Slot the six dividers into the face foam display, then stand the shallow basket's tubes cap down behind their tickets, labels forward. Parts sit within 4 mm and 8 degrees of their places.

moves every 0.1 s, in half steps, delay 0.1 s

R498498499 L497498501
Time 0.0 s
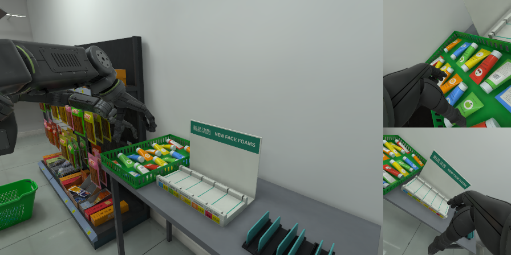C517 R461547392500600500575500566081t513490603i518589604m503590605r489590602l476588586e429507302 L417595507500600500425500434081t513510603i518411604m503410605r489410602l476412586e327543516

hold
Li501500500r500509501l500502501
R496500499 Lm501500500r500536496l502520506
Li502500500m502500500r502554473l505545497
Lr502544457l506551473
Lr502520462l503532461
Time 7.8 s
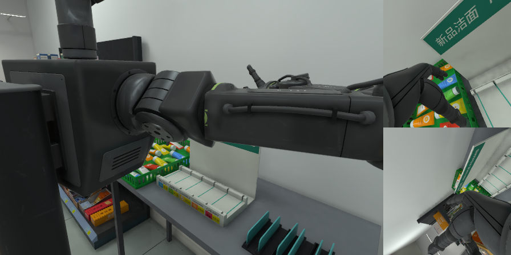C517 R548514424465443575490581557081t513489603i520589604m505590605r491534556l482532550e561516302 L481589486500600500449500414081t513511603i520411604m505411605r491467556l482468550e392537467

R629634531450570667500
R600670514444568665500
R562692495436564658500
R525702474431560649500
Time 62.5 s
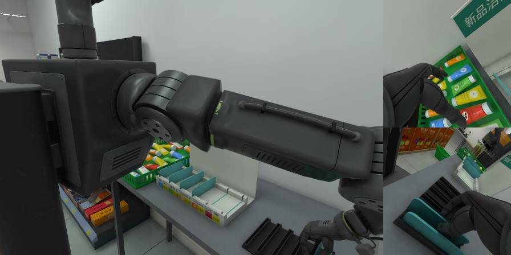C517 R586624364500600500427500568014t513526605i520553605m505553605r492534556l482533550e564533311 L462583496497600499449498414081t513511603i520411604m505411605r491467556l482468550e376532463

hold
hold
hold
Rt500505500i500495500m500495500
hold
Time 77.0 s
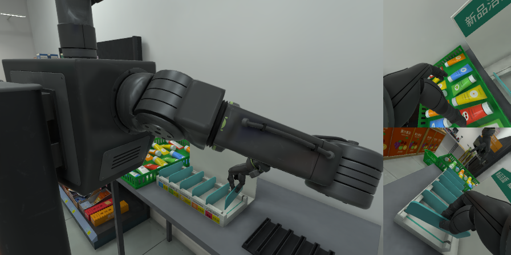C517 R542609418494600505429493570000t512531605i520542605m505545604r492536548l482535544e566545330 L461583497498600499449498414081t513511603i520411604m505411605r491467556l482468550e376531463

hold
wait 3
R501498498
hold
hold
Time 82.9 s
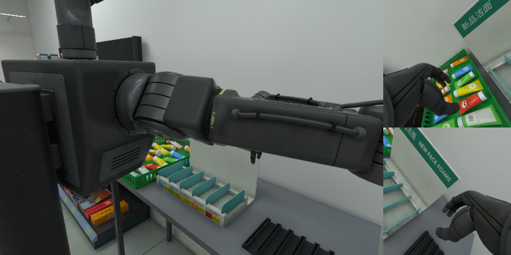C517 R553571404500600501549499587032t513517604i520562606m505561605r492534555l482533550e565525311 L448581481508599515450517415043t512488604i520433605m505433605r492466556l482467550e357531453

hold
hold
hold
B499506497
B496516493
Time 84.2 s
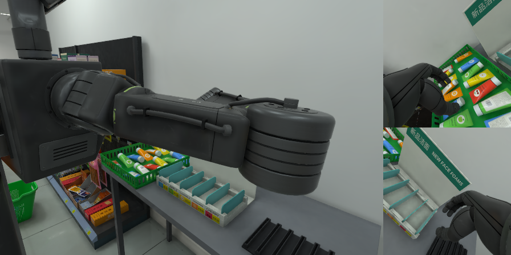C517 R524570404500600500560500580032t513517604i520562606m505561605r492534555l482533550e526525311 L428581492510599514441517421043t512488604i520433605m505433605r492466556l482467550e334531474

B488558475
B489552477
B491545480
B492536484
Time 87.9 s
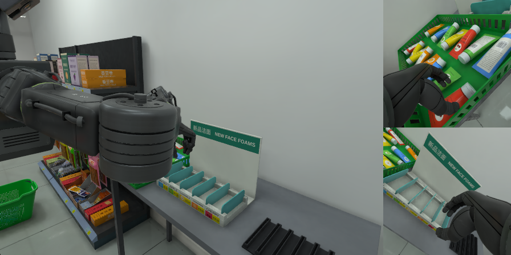C517 R494570408500600500569500572032t513517604i520562606m505561605r492534555l482533550e485525315 L403622503499598482420488442042t512487604i520433605m505433605r492466556l482467550e318540499

Lt500503501
hold
Lt501504500
hold
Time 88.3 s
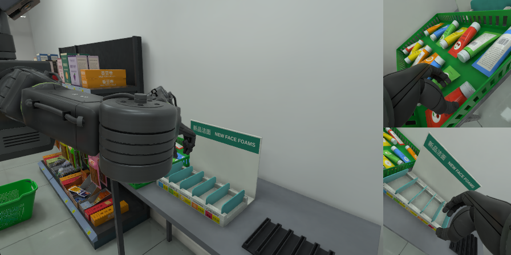C517 R494570408500600500569500572032t513517604i520562606m505561605r492534555l482533550e485525315 L404624503499598482420489442041t512486605i520433605m505433605r492466556l482467550e319542499

Lt501505500
L497504498t501506500
L495508497
L495512497t501506500
L495516497t501507500
L495516497
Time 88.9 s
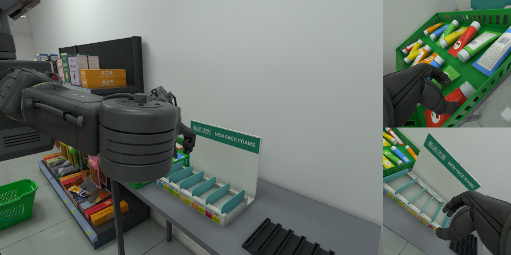C517 R494570408500600500569500572032t513517604i520562606m505561605r492534555l482533550e485525315 L404625503499598482420489442041t512487605i520433605m505433605r492466556l482467550e319542498

L497514498t501507500
L498512499t501507500
L500512500
L501514503t501506500
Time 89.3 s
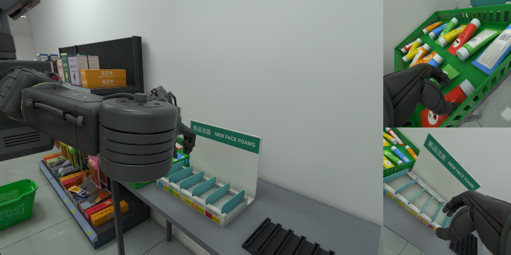C517 R494570408500600500569500572032t513517604i520562606m505561605r492534555l482533550e485525315 L404627503499598482420489442043t513489605i520433605m505433605r492466556l482467550e320543498

L502516504t501505499
L504516505t501502499
L505512506
L508502510501498498500t500499500
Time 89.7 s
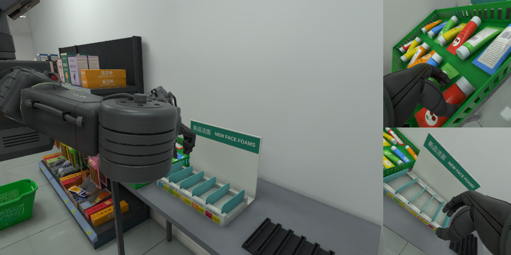C517 R494570408500600500569500572032t513517604i520562606m505561605r492534555l482533550e485525315 L405629504499598482420488442048t513493604i520433605m505433605r492466556l482467550e321545499

L508502510t499496501m500498501
L509502511t499495501
L509502511
hold
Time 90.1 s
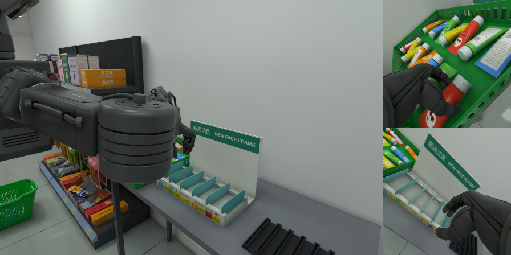C517 R494570408500600500569500572032t513517604i520562606m505561605r492534555l482533550e485525315 L406629506500598482420489441044t513490605i520433605m506434605r492466556l482467550e323545499

hold
Lm500497501
hold
Lm499497501
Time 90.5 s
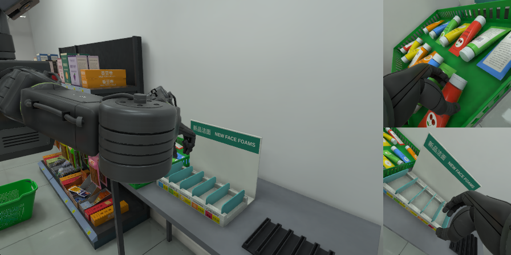C517 R494570408500600500569500572032t513517604i520562606m505561605r492534555l482533550e485525315 L407629507500598482420489441043t513489605i520433605m506434605r492466556l482467550e324545499

hold
L498496499
L497486501
L497470501m500498500
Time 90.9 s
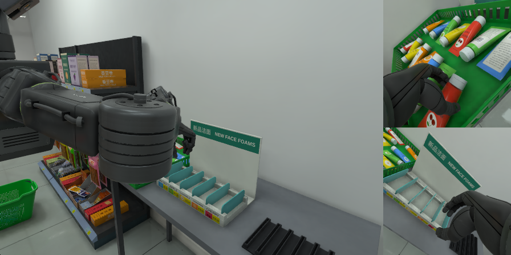C517 R494570408500600500569500572032t513517604i520562606m505561605r492534555l482533550e485525315 L407629507500598482420489441044t513489605i520433605m505432606r492466556l482467550e323545499

L498454499m500500499
L499450497m501501499
L499456497
L499470497m500501500
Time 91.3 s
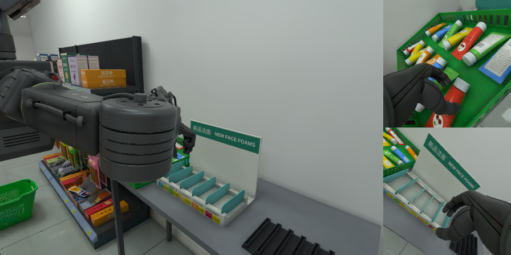C517 R494570408500600500569500572032t513517604i520562606m505561605r492534555l482533550e485525315 L407623507500598482420489441044t513489605i520433605m505431605r492466556l482467550e321542499

Lm500501500
L498494499
hold
hold
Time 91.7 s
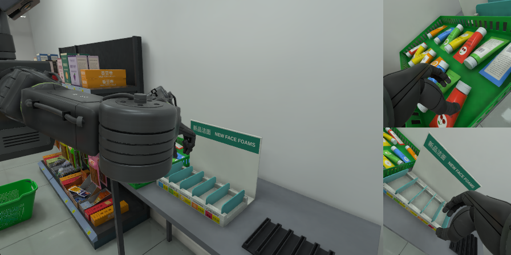C517 R494570408500600500569500572032t513517604i520562606m505561605r492534555l482533550e485525315 L407619507500598482420489441043t513489605i520433605m505432605r492466556l482467550e321541500

L497500501501490498500
L497502501502480497500
L496502502502468497500
L496504502504460498500
L496506502505456496500
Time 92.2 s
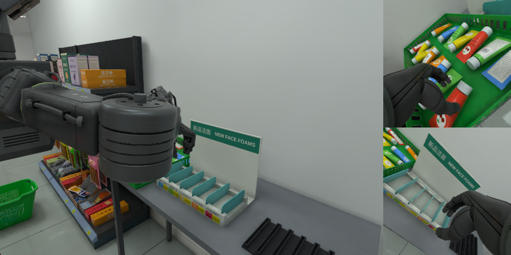C517 R494570408500600500569500572032t513517604i520562606m505561605r492534555l482533550e485525315 L407620507502599483426490433043t513489605i520433605m505432605r492466556l482467550e320542499

L496512502505456496500e509520497
L496526502504468498500
L497540501501482498500
L498546499
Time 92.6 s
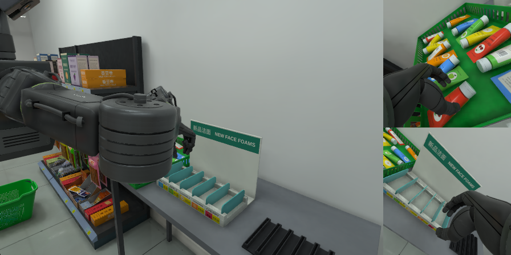C517 R494570408500600500569500572032t513517604i520562606m505561605r492534555l482533550e485525315 L407622508508599487445493417043t513489605i520433605m505432605r492466556l482467550e321545498

L498542499
L498528499
L498514499
hold
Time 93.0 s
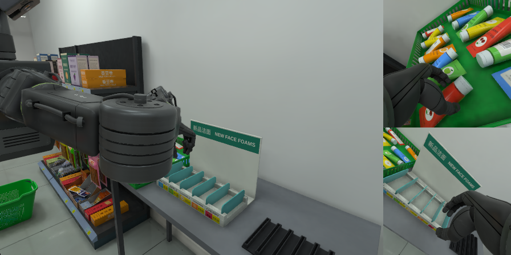C517 R494570408500600500569500572032t513517604i520562606m505561605r492534555l482533550e485525315 L407629508508599487447493415043t513489605i520433605m505433605r492466556l482467550e323549497

hold
hold
Lm500499500
Lt500497500i500503500m500502500
L498500499t500495500i500505500m500505500
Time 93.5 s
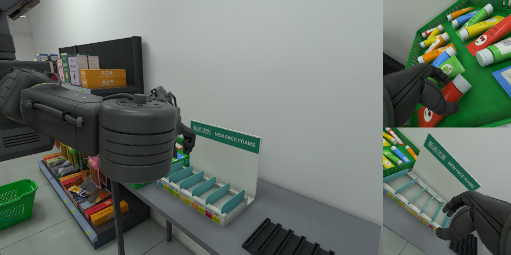C517 R494570408500600500569500572032t513517604i520562606m505561605r492534555l482533550e485525315 L407630508508599487447493415043t513489605i520433605m505433605r492466556l482467550e323550497

L498502499i500505500
Lt500495500i500505500m500505500
Li500502500m500501500
Lt500488498i499505499m500504499r500500498l500500498
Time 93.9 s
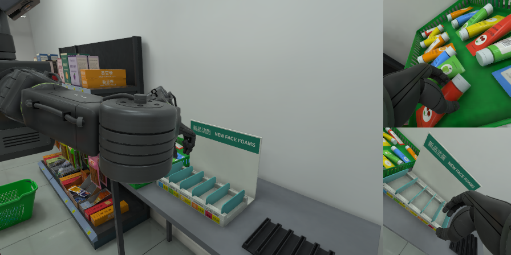C517 R494570408500600500569500572032t513517604i520562606m505561605r492534555l482533550e485525315 L407630508508599487447493415036t513486605i520437606m505437605r492466556l482467550e323550497

Lt501480495i499509498m499508497
Lt502478494i499510498m499510497r500500497l501500498
Lt502478494i499512498m500512497l501500498
Lr500500498
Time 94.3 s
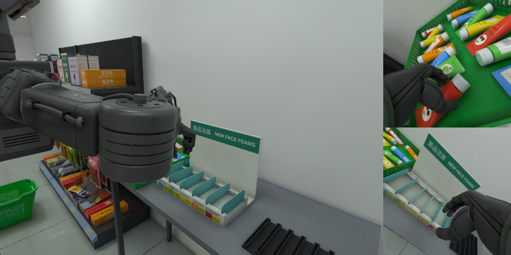C517 R494570408500600500569500572032t513517604i520562606m505561605r492534555l482533550e485525315 L407630508508599487447493415033t513483604i520438605m505438605r492466553l482467548e323550497

Li499512497r500500498l500500498
Lr500500498l500500498
hold
R494500508499500502500 L501490498r500500498l500499498
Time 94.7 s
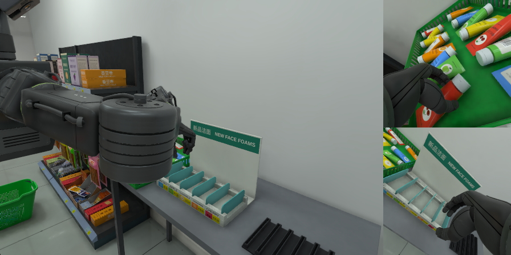C517 R494570408500600500569500572032t513517604i520562606m505561605r492534555l482533550e485525315 L407630508508599487447493415033t513484605i520438605m506438605r492466551l482467546e323550497

R490500525496500502500 L503474499
R481502552492500504500 L504448501
R469504586489498509500e551540616 L506424502i499511498r500499498l500499499
R461506612485498511500e560500649 L510404500502502501500
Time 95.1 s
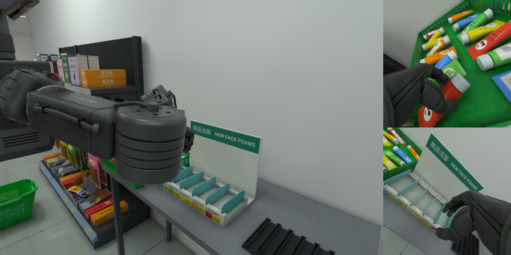C517 R492571413498600497569504572032t513517604i520562606m505561605r492534555l482533550e488528320 L407625508509599487447493415033t513484605i520438605m506438605r492466549l482466544e323548498

R458504624482498512500e554462667 L514392497506506502500
R458502627480498511500e541438669 L518406491513514502500
R458502624480498511500e521436670 L525434481520522502500
R456504623483498510500e501434666 L533462474526530501500e513498506
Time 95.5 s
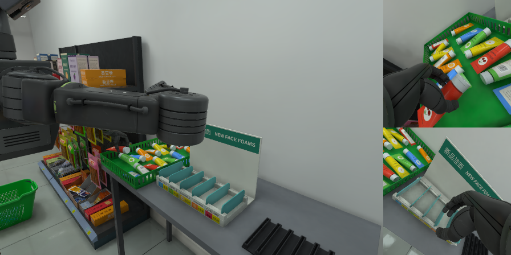C517 R485572434490599486567517572032t513517604i520562606m505561605r492534555l482533550e497526347 L410608507507599492443497418033t513484605i520438605m506438605r492465548l482465543e321542499

R458504624483498510500e485434662 L538480470530534502500m499511496r500499499l500500499e531508507
R457506626482498512500e466436661 L539490469530534502500
R457506626484500513500e449440657 L539496469532534503500
R458506627484500513500e434448651 L539496469532534503500
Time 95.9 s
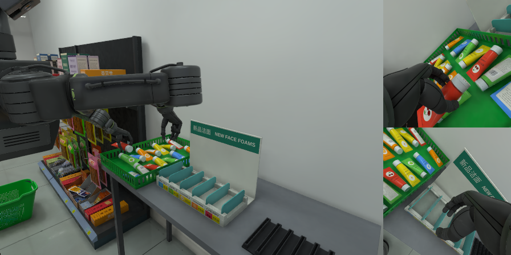C517 R476573459482595473565532569032t513517604i520562606m505561605r492534555l482533550e493512383 L418605503505599510426511433033t513484605i520438605m506438605r492465547l482465543e327543501

R458504627485500511500e423478646 L538496470532536503500
R458504627485498511500e413510639 L536494469530536502500
R457506626486498512500e400536637 L536496469530536502500
R460508611486498512500e393544618 L538496470530534502500
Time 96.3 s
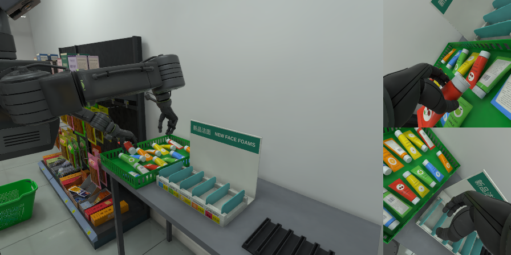C517 R469574481476590463562544565032t513517604i520562606m505561605r492534555l482533550e479510407 L424604499508596527414520453033t513484605i520438605m506438605r492465547l482465543e332545501

R466508584490498510500 L539496469532534503500
R476506552 L537496467532534503500
R487504522499500504500 L537496467532534503500
R495502504501500503500 L537496467530534502500
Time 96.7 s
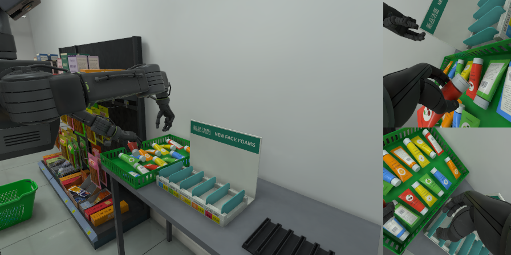C517 R465575492473587458559549563032t513517604i520562606m505561605r492534555l482533550e467515419 L430604495513590541407525473033t513484605i520438605m506438605r492465547l482465543e336547501

L538496470530536502500
L537496472531536504500
L535496471531536504500
L535496471532534503500
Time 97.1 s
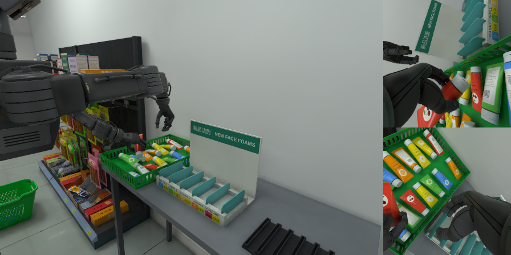C517 R464575493472586458559550563032t513517604i520562606m505561605r492534555l482533550e465516420 L437603491521582554403526499033t513484605i520438605m506438605r492465547l482465543e341548501

L535496471530534502500
L537496472530534502500e535494502
L538496470530536502500
L537496472532534503500
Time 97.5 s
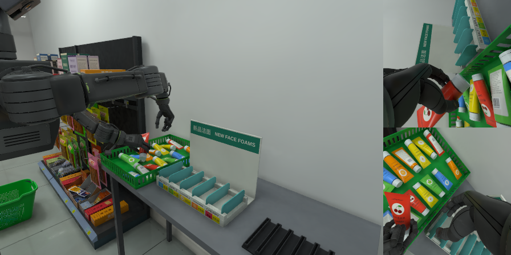C517 R464575493472586458559550563032t513517604i520562606m505561605r492534555l482533550e465516420 L444602486532571563405522523033t513484605i520438605m506438605r492465547l482465543e347549501

L535496471532534503500
L534496472532534503500
L535498474532536503500
L533498474528534502500
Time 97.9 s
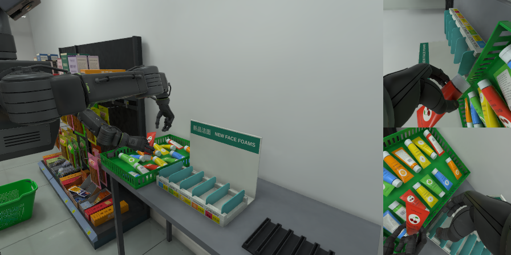C517 R464575493472586458559550563032t513517604i520562606m505561605r492534555l482533550e465516420 L450601482544559568412514546033t513484605i520438605m506438605r492465547l482465543e352548501

L529498479525528503500
L520496482518520503500
hold
L503498495
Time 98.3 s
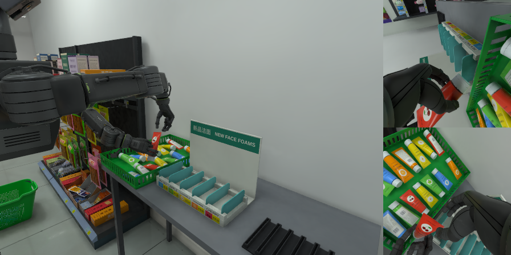C517 R464575493472586458559550563032t513517604i520562606m505561605r492534555l482533550e465516420 L456601479554550567420505560033t513484605i520438605m506438605r492465547l482465543e357546501

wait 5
R499500494 L501498496
hold
R500498493
hold
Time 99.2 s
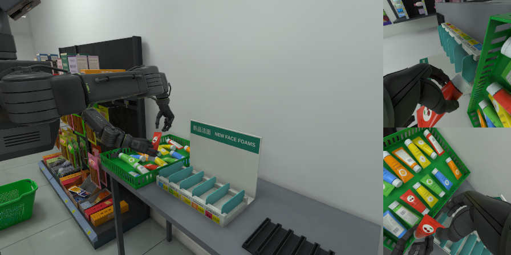C517 R464575493472586458559550563032t513517604i520562606m505561605r492534555l482533550e465516420 L456601479554550567421504561033t513484605i520438605m506438605r492465547l482465543e358546501

hold
hold
R494504498498496496500t500502501i500496500m500498501
R488510496496494492500t500504501i500494500m500496501
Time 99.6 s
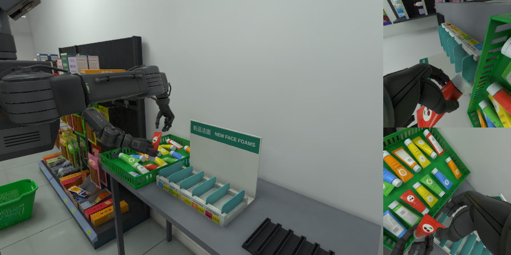C517 R465575492472586458559550563032t513517604i520562606m505561605r492534555l482533550e466516420 L456601479554550567421504561033t513484605i520438605m506438605r492465547l482465543e358546501

R481522492494492488500t500504500i500494499m500495500 L499498497
R479530488494492488500t500506500i500493500m500494500
R481530485496494492500t500506500i500494500m500494500
R487526484498496496500i500495500m500495500
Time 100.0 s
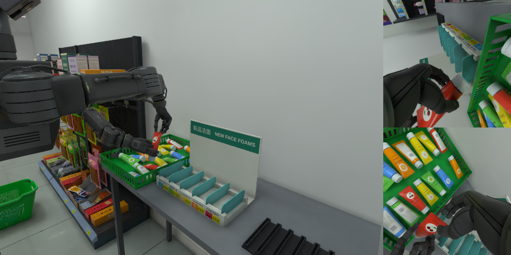C517 R462579492479586454559549564020t513522605i520554606m505555606r492534555l482533550e464517421 L456601479554550567421504561033t513484605i520438605m506438605r492465547l482465543e358546501

R495516487t500505500i500494500m500494500
Rt500505500i500494500m500494500
Rt500505500i500494500m500494500
Rt500506500i500494500m500494500
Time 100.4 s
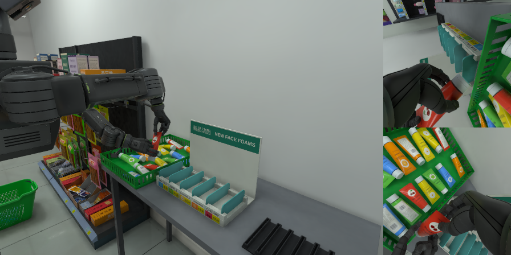C517 R461582490481586453559548565007t513528605i520547606m505548606r492534555l482533550e464518421 L456601479554550567421504561033t513484605i520438605m506438605r492465547l482465543e358546501

Rt500502499i500498499m500498499
Rt500508497i499496498m500498498
Rt501514495i498494497m500496497r500500498l500500498
Rt501517494i498492497m500494497
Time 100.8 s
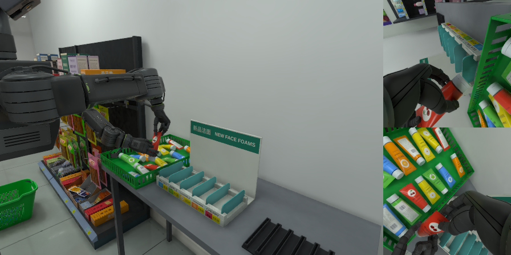C517 R461582490481586453559548565004t513529605i520546606m505546605r492534555l482533550e464518421 L456601479554550567421504561033t513484605i520438605m506438605r492465547l482465543e358546501

Rt502515495r500500497l501500498 Lt501489498i499506499m500506498
Ri498491497m499493497l501500498 L498498496t500501500i500501500m500501500
Rr500500498 Li500499500m500499500
Rm499494497r500500498l500500498 L499496494t500501500i500498500m500498500
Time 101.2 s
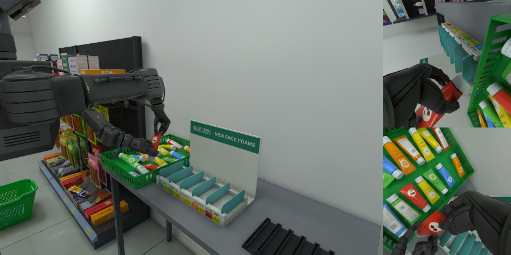C517 R461582490481586453559548565003t513530605i520546606m505546605r492534552l483533547e464518421 L456601479554550567421504561036t513486605i520438606m506438605r492465547l482465543e358546501

L494492488t500501500i500497500m500498500e503492502
Rr500500498l500500498 L484482477t500502500i500497500m500497500
R503498492501500498500 L474478467496496499500t500503500i500497500m500496500r500500502l500501503
R509496487r500500498l500501498 L466476462488488499500m500497500r500501503
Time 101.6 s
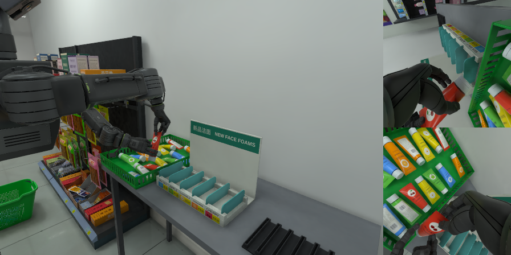C517 R461582490481586453559548565003t513530605i520545606m505546605r492533550l482533545e464518421 L454599476554550567421505561040t513488605i520434606m506435605r492465547l482465543e358545501

R525494474505500496500 L467484467480480498500t500501500r500502506l501501505
R544494455511502495500e555474456 L476498478471472499500r500501505
R566492434513502495500r499501499l500501499e574460432 L485508490468468500500l500500502
R583490416516502494500 L492512494467466499500r500500503l500500501
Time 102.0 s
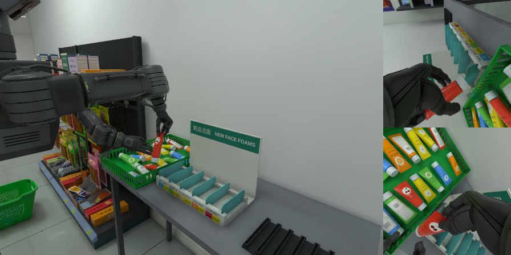C517 R468581484483589458561543567003t513530605i520545606m505545605r492534548l482534543e473513413 L449598472545561566413514547044t513489605i520433606m506432605r492466553l482466548e356548500

R594488407517502493500 L492514497467466499500l500500501
R597488402518502491500 L491514499467466499500e501520491
R597488402520502489500r500501499l500501500 L490514500467468499500l500500501e501518491
R597488402520504489500 L489514502467468499500e498518492
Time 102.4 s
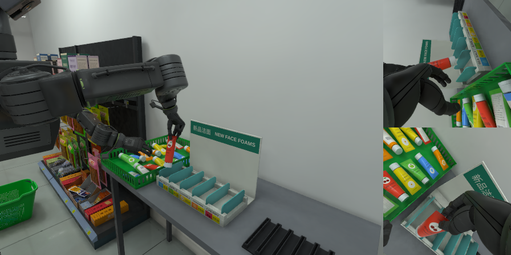C517 R482580471487593467563534570003t513530605i520545606m505545605r491534548l482535543e485509399 L447601472534572561406521528044t513489605i520433606m506432605r492466555l482467549e356552499

R597488402518504491500 L489514502467466499500l500501501e497520491
R596488404520502492500 L489514502467466499500e497520491
R596488404518502491500 L489514502467466499500e497518491
R596488404518502491500 L489514502467466499500e497518491
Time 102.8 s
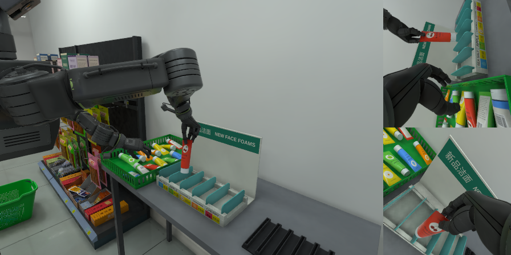C517 R500578455492597479566521572003t513530605i520545606m505545605r491535547l482535543e494507377 L445604472523583551403525504044t513489605i520433606m506432605r492466555l482467550e355555497

R597490402518502491500 L489514502465466498500e496516492
R596490404520504489500 L489514502465466498500
R598492405520504489500 L488514504467466499500
R597494409520502489500 L488514504467466499500
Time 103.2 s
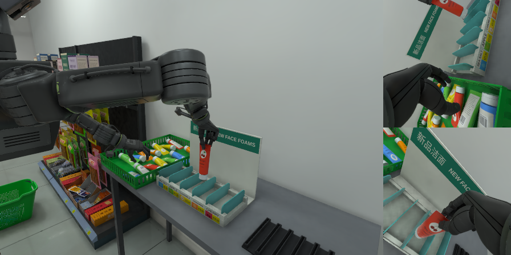C517 R518577438497600491568509573003t513530605i520545606m505545605r491535547l482535543e497509355 L443607472515592536405524479044t513489605i520433606m506432605r492466555l482467550e354558496

R594504421518502491500 L486516503467468499500
R588518444515502493500 L486516503467468499500
R575534472509502494500 L487516505467466499500
R559548499505502496500 L485516507467466499500
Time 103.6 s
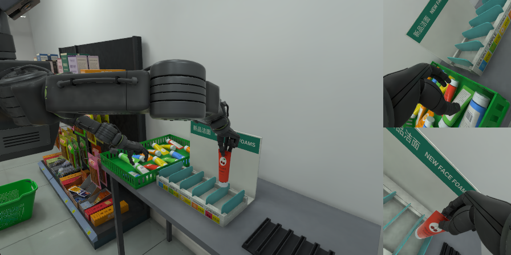C517 R534578426501600501569498573003t513530605i520545606m505545605r491535547l482535543e496513340 L441610472510598519412518456044t513489605i520433606m506432605r492466555l482467550e352561494

R540548516 L485518507465466498500
R525538520 L484518506465468498500
R511522515501500498500 L485514504470470498500e490506498
L488512504474474499500
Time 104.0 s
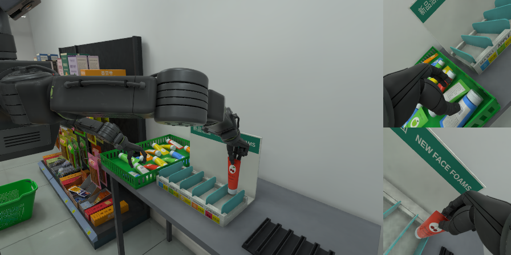C517 R542586428502600503569496572003t513530605i520545606m505545605r491535547l482535543e497517344 L439613472509600500423507437044t513489605i520433606m506432605r492466555l482467550e350564493

R499502502 L492508502481480499500
L494504501488488499500
hold
hold
